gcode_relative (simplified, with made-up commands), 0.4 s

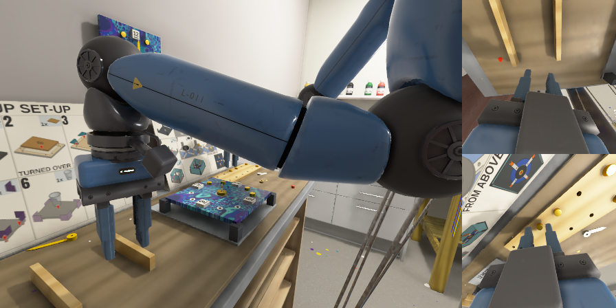R 586 -300 906, 0 0 -100, -54 -84 0, 28. L 398 304 948, 0 0 -100, -32 -95 0, 34. Base. Camera 141 466 1136, 49 -85 -21, -86 -51 5

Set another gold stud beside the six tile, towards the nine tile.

T1 G91 G1 X-0.8 Y-0.4 Z-10.3
